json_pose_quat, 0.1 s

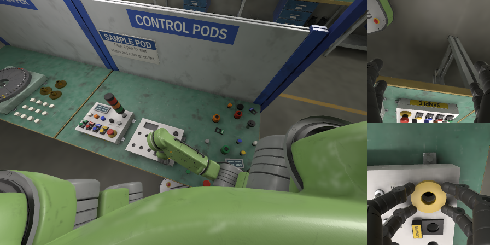R 274 53 62, 0 -1 -100, -88 47 0, 37, tips 19 -27 146, 18 26 146, -18 26 146, -18 -26 146. L 150 576 124, 31 -9 -95, 28 96 0, 126, tips 18 74 147, 18 -74 147, -18 -74 147, -18 74 147. Base. Head -10 62. Camera 94 -9 768, 46 -8 -88, -18 -98 0
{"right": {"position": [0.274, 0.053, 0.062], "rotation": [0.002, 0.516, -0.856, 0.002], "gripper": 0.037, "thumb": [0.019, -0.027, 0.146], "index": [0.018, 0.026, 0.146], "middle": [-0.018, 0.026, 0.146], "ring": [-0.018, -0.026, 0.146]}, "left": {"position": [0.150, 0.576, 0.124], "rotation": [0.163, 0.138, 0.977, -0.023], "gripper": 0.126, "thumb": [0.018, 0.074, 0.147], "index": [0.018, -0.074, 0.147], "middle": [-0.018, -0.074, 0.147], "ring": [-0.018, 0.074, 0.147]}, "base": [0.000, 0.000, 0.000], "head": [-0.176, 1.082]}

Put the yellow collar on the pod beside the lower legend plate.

{"right": {"position": [0.273, 0.053, 0.061], "gripper": 0.039, "thumb": [0.019, -0.028, 0.146], "index": [0.018, 0.028, 0.146], "middle": [-0.018, 0.028, 0.146], "ring": [-0.018, -0.028, 0.146]}}
